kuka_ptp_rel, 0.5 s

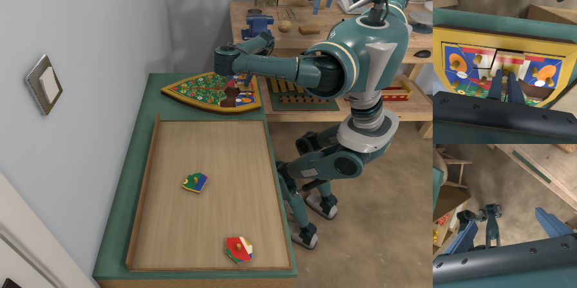R joints -12 122 31 113 -55 91 -144, 356 -323 290, 0 0 -100, 0 -100 0, 110. L joints 91 34 -100 117 -108 89 -58, 419 128 68, 23 16 -96, -60 80 -1, 11. Torso joints 300. Base. Camera -256 1040 801, 49 -51 -71, -73 -69 0

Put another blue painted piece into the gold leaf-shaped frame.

L: PTP_REL {A1 -0.66, A2 -0.03, A3 -0.56, A4 -0.65, A5 -1.00, A6 -0.85, A7 -0.86}
L: GRIP(0.2)
